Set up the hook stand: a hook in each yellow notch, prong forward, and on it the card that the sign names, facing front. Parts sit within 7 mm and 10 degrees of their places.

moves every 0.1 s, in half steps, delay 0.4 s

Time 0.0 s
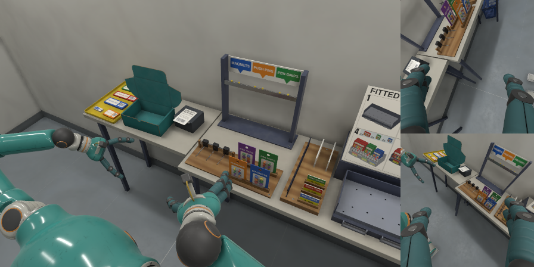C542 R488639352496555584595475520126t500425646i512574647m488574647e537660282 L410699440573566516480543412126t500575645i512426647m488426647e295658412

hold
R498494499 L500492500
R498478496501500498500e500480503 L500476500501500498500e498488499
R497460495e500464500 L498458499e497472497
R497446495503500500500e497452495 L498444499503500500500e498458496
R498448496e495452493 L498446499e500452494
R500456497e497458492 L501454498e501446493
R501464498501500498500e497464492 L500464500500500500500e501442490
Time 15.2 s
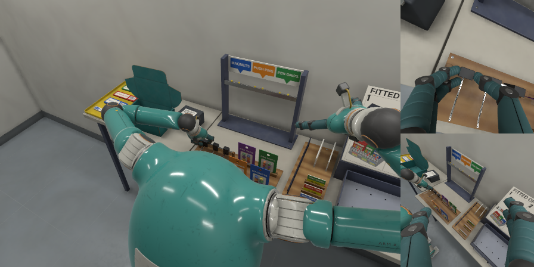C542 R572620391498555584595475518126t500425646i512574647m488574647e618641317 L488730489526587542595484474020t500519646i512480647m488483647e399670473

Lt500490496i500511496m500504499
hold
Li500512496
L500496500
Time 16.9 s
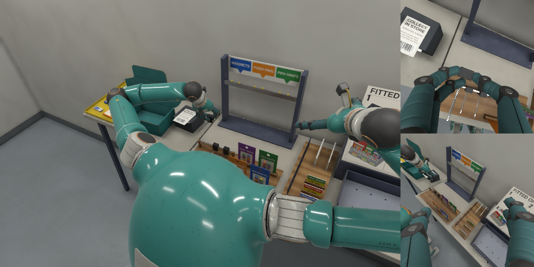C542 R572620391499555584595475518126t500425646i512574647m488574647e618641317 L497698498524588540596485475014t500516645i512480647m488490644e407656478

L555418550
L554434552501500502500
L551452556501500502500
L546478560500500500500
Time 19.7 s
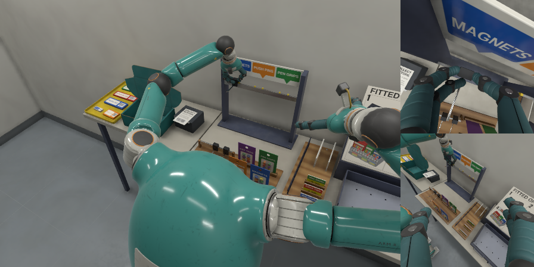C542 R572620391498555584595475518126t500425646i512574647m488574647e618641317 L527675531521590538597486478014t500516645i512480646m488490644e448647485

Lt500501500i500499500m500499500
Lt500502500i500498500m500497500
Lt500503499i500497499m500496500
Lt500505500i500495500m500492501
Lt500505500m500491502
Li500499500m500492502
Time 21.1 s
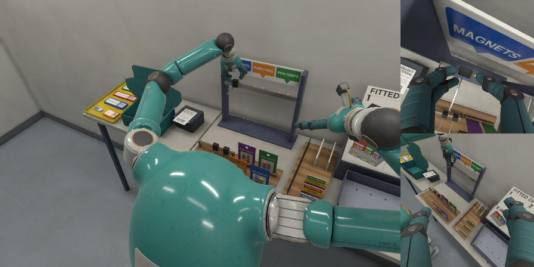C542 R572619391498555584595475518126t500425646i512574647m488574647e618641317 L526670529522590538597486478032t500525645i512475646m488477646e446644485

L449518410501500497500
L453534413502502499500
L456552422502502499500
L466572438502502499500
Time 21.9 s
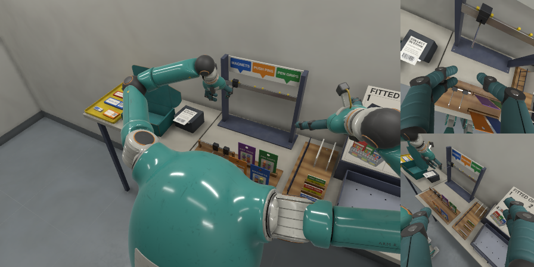C542 R572620391498555584595475518126t500425646i512574647m488574647e618641317 L506678495525587542596485476033t500526645i512475646m488475647e421649483

L485598471501500497500e482544492
L488596473502502499500
L490586478502502499500
L493570488
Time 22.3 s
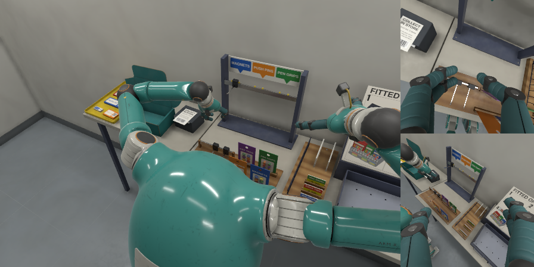C542 R572620391498555584595476518126t500425646i512574647m488574647e618641317 L503695487526586543595485474033t500526645i512475646m488475647e416657482

L496550495
L500526500
hold
hold
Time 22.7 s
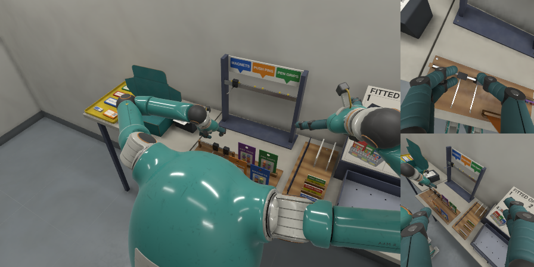C542 R572619391498555584595475518126t500425646i512574647m488574647e618641317 L500718482527585544595484473033t500526645i512475646m488475647e413669479

L501516502
L501534502
L501540502
L500532500
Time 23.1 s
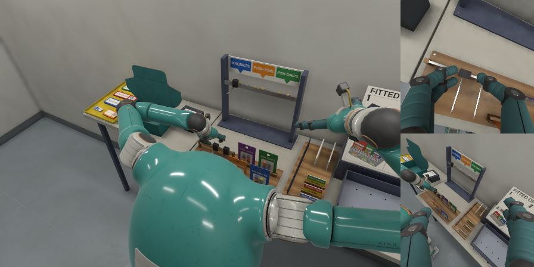C542 R572619391498555584595475518126t500425646i512574647m488574647e618641317 L500723481527585544595484473033t500526645i512475646m488475647e413671479

L500516500
L500506500
hold
Lt500497500i500504500m500504500
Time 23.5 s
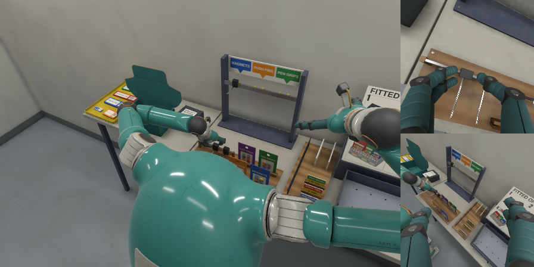C542 R572620391498555584595475518126t500425646i512574647m488574647e618641317 L500729482527585544595484474033t500526645i512475646m488475647e413675478

Lt500492500i500507500m500507500
Lt500497499i500502499m500503499
Lt500498500i500502500m500503500
Lt500496500i500504500m500505500
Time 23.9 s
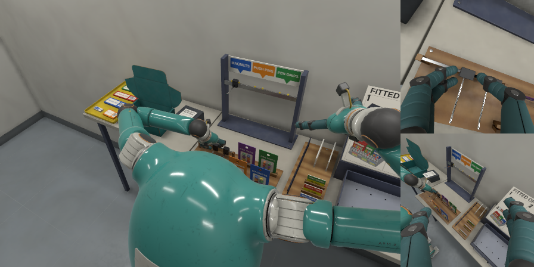C542 R572619391498555584595475518126t500425646i512574647m488574647e618641317 L500730482527585544595484473033t500526645i512475646m488475647e413676478

Lt500497501i500504501m500504501
Lt500499500i500504500m500505500
Lt500498499i500502499m500501499
Lt500493497i500505498m500504498
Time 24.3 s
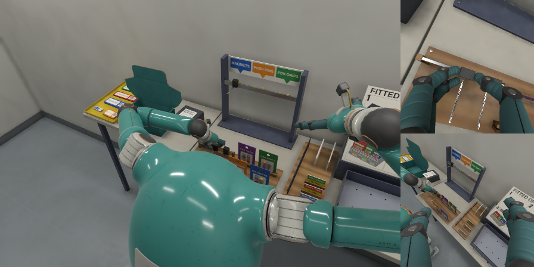C542 R572620391498555584595475518126t500425646i512574647m488574647e618641317 L500730482527585544595484473024t500521645i512479646m488480646e413676478

Lt500489496i500507497m500505497
Lt500491496
Lt500491497i500510497m500504499
hold
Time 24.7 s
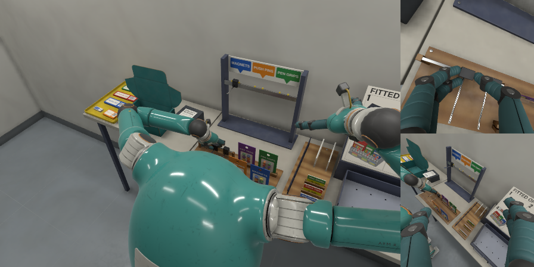C542 R572620391498555584595475518126t500425646i512574647m488574647e618641317 L500730482527585544595484473020t500520645i512481647m488485646e413676478

hold
L499480498
L499458498t500491497
L502444499
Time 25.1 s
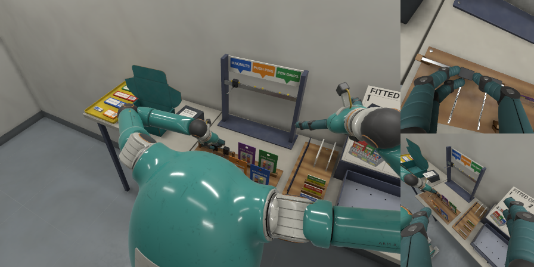C542 R572620391498555584595475518126t500425646i512574647m488574647e618641317 L500730482527585544595484474015t500517644i512480647m488489644e413676478

L505440502i500512496m500502499
L512430515
L522418526498500501500e520448514
L540414532
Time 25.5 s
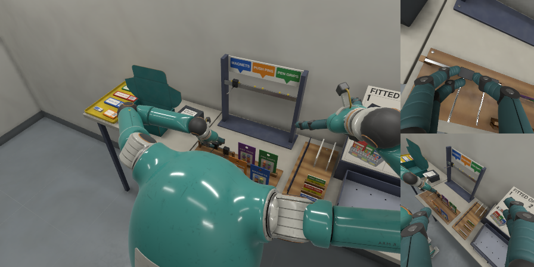C542 R572619391498555584595475518126t500425646i512574647m488574647e618641317 L500725481527585544595484474014t500517644i512480647m488490644e413672479

L554418531498500501500
L564424529
L568426528498500501500
L570426527
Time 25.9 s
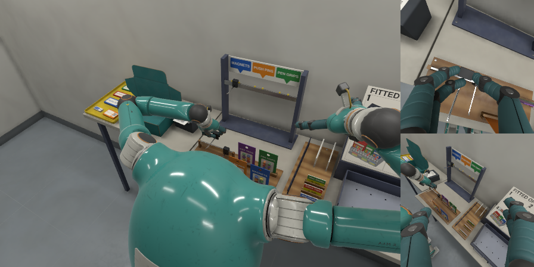C542 R572619391499555584595475518126t500425646i512574647m488574647e618641317 L503709485527586544595484474014t500517644i512480647m488491644e418662482

L571426529
L571426529500500500500
L568428528
L568428528500500500500
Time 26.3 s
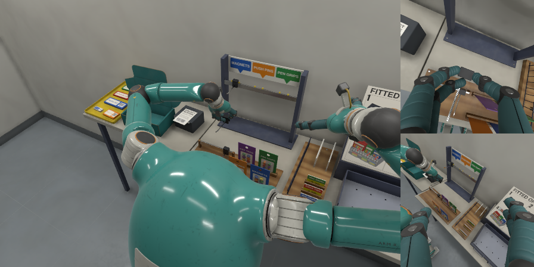C542 R572620391499555584595475518126t500425646i512574647m488574647e618641317 L515694491526587543595484474014t500517644i512480647m488491644e429658485

L567430530
L565446538500500500500
L558466547
L547488553
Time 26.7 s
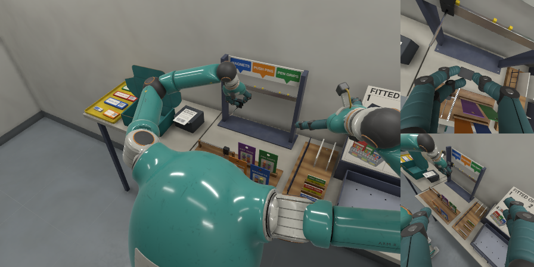C542 R572620391499555584595475518126t500425646i512574647m488574647e618641317 L532676498526587542595484474014t500517644i512480647m488491644e449648485

L539502554i500513496m500500501
L531510548
L524512540
L514508525
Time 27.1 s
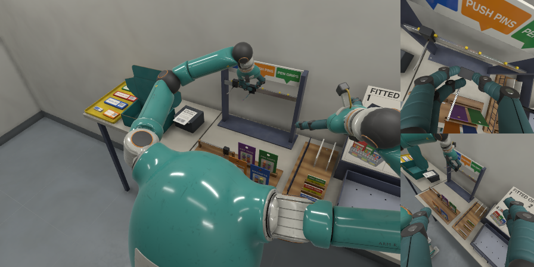C542 R572620391499555584595475518126t500425646i512574647m488574647e618641317 L545666506525588541595485474014t500517644i512480647m488491644e462642482

hold
L500498500
hold
L500500500498498501500
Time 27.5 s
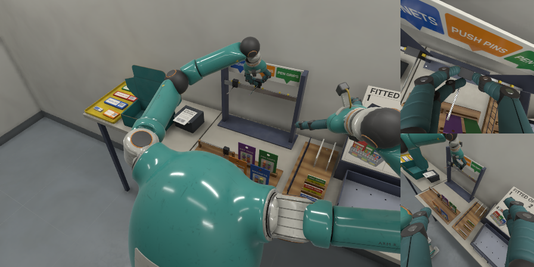C542 R572620391499555584595475518126t500425646i512574647m488574647e618641317 L551669516525587541595485474014t500517644i512480647m488491645e467643481

L503504501496496506500
L504508500495494510500
L504510499495494510500
L504512499496496508500
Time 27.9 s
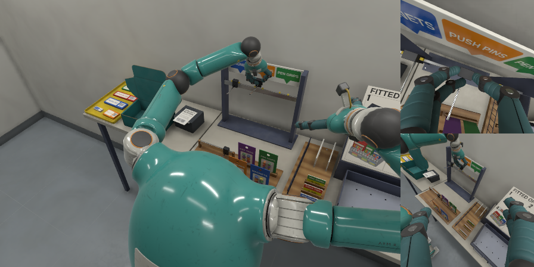C542 R572619391498555584595475518126t500425646i512574647m488574647e618641317 L552668516526587542595484474014t500517644i512480647m488491645e467643481

L502510499500498504500
L500510500
L500512500
L500512500
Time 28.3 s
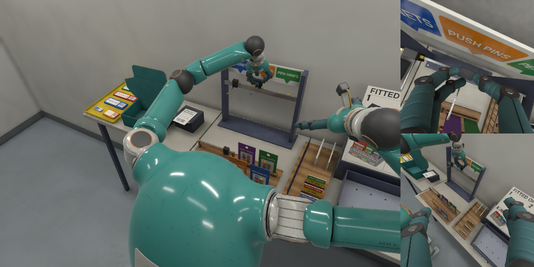C542 R572620391498555584595475518126t500425646i512574647m488574647e618641317 L552670516518590539597490478014t500517644i512480647m488491645e472642478

L498512501t500493498i500514495
L498512501
L500512500
hold
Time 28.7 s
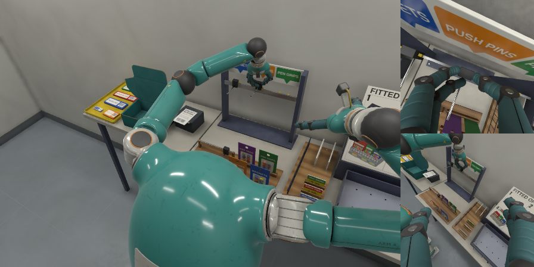C542 R572620391498555584595475518126t500425646i512574647m488574647e618641317 L552673516517590540597491479014t500517644i512480647m488491645e473643479

L500502500i500512495m500501499
L500500500
hold
Lt500493498i500510497
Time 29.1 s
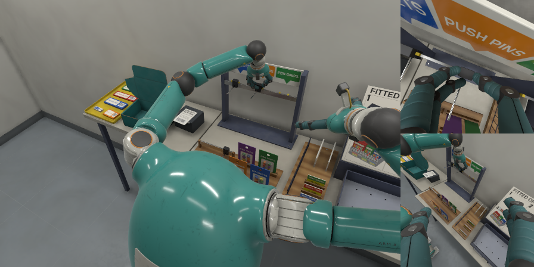C542 R572620391498555584595475518126t500425646i512574647m488574647e618641317 L552675516517590540597491479014t500517645i512481647m488491645e472644479

Lt500497499i500504499
Lt500501500i500499500m500499500
Lt500502500i500498500m500497501
Lt500503500i500497500m500496501
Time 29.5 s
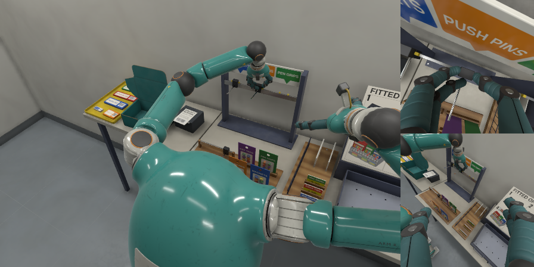C542 R572620391498555584595475518126t500425646i512574647m488574647e618641317 L552675516517590540597491479014t500517645i512481646m488492644e472644479

Lt500504500i500496500m500495501
Lt500505500i500496500m500490501
Li500499500m500490501
Lm500491501
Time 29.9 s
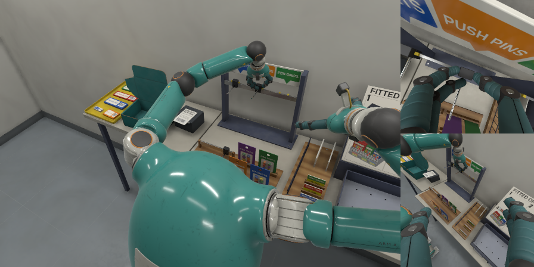C542 R572620391498555584595475518126t500425646i512574647m488574647e618641317 L552675516517590540597491479017t500519645i512479647m488490644e472644479

Lm500495501
L500498500m500497501
L499482498
L495464491t500502500i500499500m500497500
